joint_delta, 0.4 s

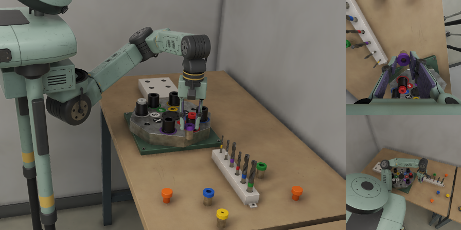R joints -23 112 66 110 61 102 27, 538 -253 164, 0 -1 -100, -84 54 -1, 30. Torso joints 608. Base. Camera -100 -1281 787, 44 78 -44, 88 -46 5

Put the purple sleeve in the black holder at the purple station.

R320485430574458526426470
